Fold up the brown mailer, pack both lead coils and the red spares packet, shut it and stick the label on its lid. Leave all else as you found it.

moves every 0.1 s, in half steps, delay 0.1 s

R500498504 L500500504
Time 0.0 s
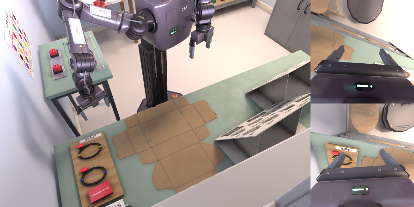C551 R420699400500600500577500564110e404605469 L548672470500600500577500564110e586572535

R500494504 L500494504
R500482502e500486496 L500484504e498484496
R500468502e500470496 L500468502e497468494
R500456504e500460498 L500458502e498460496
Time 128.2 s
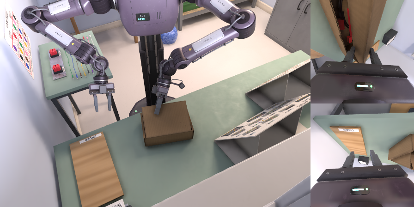C551 R421696398498572431586536535048e358615479 L490704399472569433509433427045e583622448

R411502488488476527500 L503506514531496507511
R411502490488478527500 L503504516539498507500
R411502490488478527500 L503504516539498507518
R411502488488476529500 L502506520539500505500e489490491
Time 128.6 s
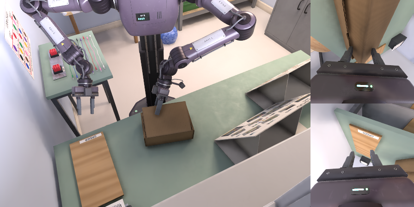C551 R403697395496567425572553544048e355609492 L490705402469582451513453413070e584624449

R411502488488476529500 L498508522537500505508
R411502490490478527500 L498514524535500505500
R411502490490478527500 L500520520528500504500
R411502490488478527500 L499522514520500502500
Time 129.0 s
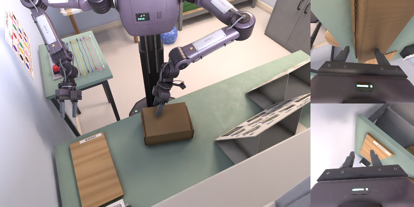C551 R379698392497559419547572551048e355605498 L490708406466591474514478403079e582623447

R429502492492482521500e500502504 L501522510514500503500
R466498497495492510500e500506502 L501518506
L502514504
L502512504
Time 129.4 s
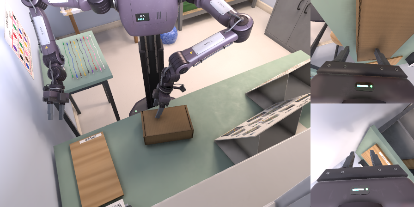C551 R372698391498556417539577551048e355605499 L490711407465591478514482403079e581625447

hold
L502504502
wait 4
R504496502
hold
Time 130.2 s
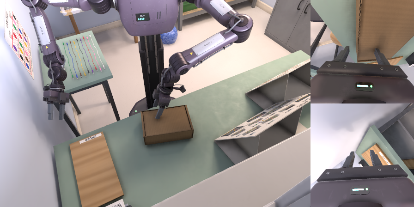C551 R372698391498556417539577551048e355605499 L490712407465591478514482403078e581626447

hold
R502498502
hold
L502500502
L506472501
L516438501
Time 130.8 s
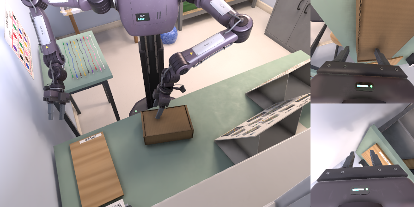C551 R373698391498556417539577551048e355605499 L490710407465591479514482403078e582625447

L540436497504500504500
L568456494509502507460e553470534
L584474493509502511460e556480543
L588484490509502511460e554486548
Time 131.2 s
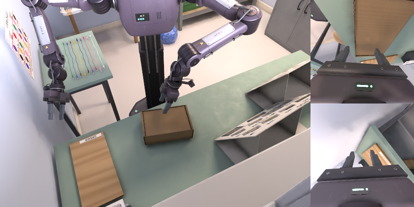C551 R373698391498556417539577550048e355605499 L506699405460590484514489402078e593618454

L586488491509502511500
L584488491511502511460
L586488491511502509467
L582488493509502509500
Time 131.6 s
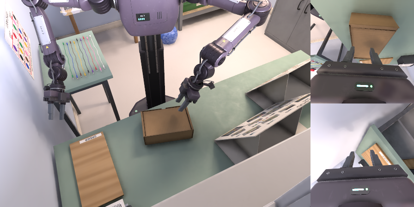C551 R373698391498556417539577550048e355605499 L522697403453588491513497401033e602616464

L554492497
L520498500502500502500
hold
L498500502
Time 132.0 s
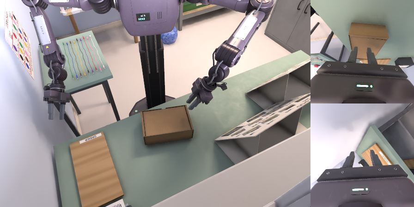C551 R373698391498556417539577550048e355605499 L529696402451587494513500401028e604616467

hold
hold
hold
hold
hold
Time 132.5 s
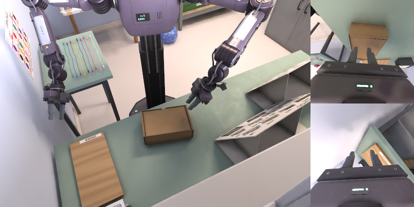C551 R373698391498556417539577550048e355605499 L529696403451587494513500401028e604616467

L502498504
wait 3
B500500503
B500500511
B500500523
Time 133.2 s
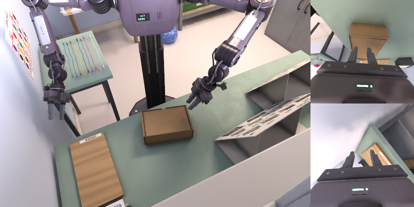C551 R374698390498556417539577551048e356605497 L530696403451587493514500401028e605616469

B500500535
B500500547
B500500556
B500500564
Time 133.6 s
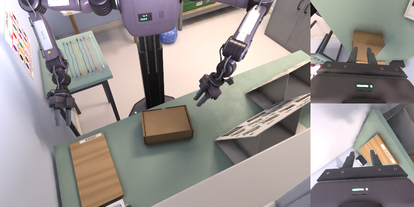C551 R390698378508556417533577555048e360605480 L544696409452587487525500403028e611616486

B500500569
B500500573
B500500574
B500500573
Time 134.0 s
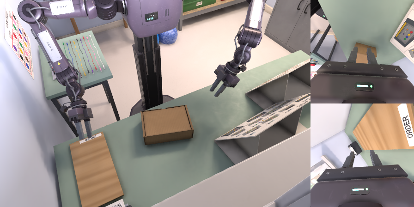C551 R424698360526556421520577561048e372605453 L567696425456587477546500411028e615616515

B500500569
B500500564
B500500557
B500500548
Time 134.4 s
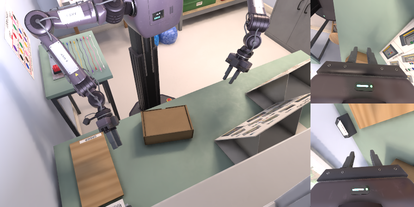C551 R459698351542556428507577564048e388605432 L585696444462587469563500423028e614616541

B500500537
B500500525
B500500512
hold
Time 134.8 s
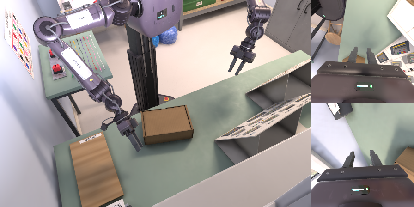C551 R476698350549556433500577564048e396605424 L592696455465587465571500430028e612616552

hold
R473504468496496502500 B500500500
R450508434490492505500
R443510423489490507500
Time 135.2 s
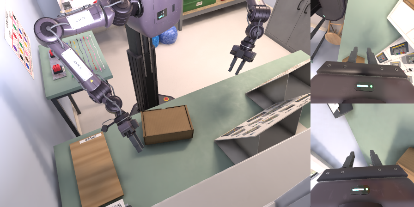C551 R472699344550555433498578562048e397606423 L592696455465587465571500430028e612616552

R443510425489490507500
R441510425491492507500
R441510427491492507500
R441510427489490507500
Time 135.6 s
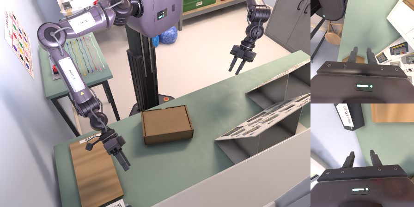C551 R459702327552552432489582556048e400610419 L592696455465587465571500430028e612616552

R440516429489490507500
R436526433488492505500
R439532443490494505500
R461520469494496505500
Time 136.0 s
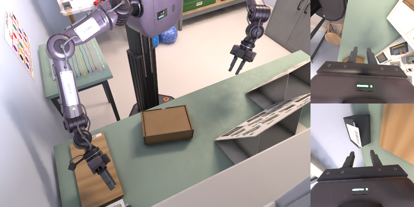C551 R446707311555549432482586548048e409620411 L592696455465587465571500430028e612616552

hold
hold
hold
hold
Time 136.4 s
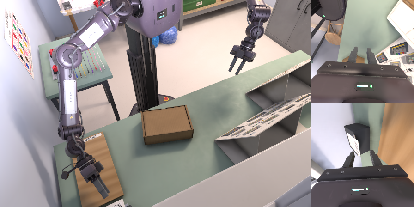C551 R443709308555549432480586546048e410622411 L592696455465587465571500430028e612616552

hold
hold
R498498502
hold
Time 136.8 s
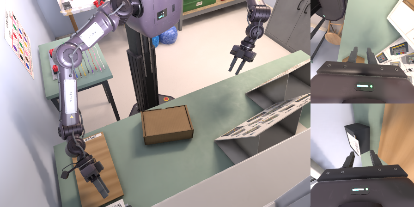C551 R443709308555549432480586546048e410622411 L592696455465587465571500430028e612616552

hold
hold
R500498502
R513498487 L504504518
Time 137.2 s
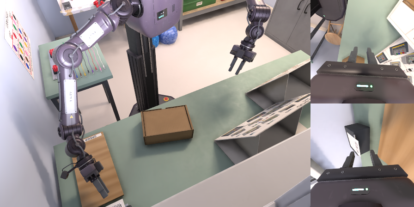C551 R442709308555549432480586546048e410622411 L592696455465587465571500430028e612616552

R535498463498500500500 L508514547
R542496456 L511516553
R533494467 L507508530
R518496480
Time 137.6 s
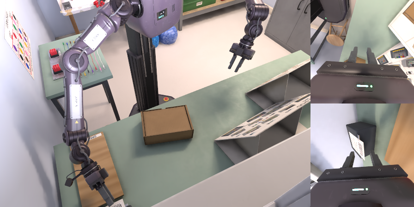C551 R451709299555548432480587545048e417627407 L594698463465587465571500430028e611616559

hold
hold
R498496504
R500494504500500500460
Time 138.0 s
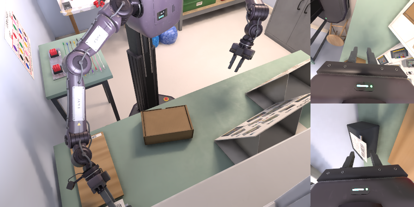C551 R451709298555548432480587545048e418628407 L593698463465587465571500430028e611616559

R502496504500500500460
R500498504500500500460
hold
R500496502500500500460
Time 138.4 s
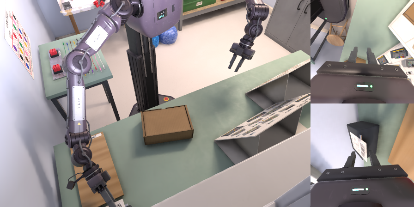C551 R451709298555549432480587546020e418628407 L594698463465587465571500430028e611616559

hold
hold
hold
hold
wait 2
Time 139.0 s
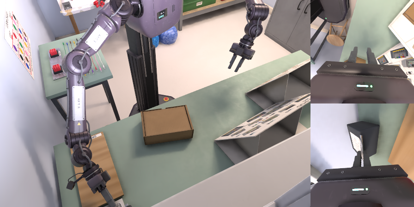C551 R451709298555549432480587546006e418628407 L594698463465587465571500430028e611616559

hold
hold
R499506508502500502500
R499482506
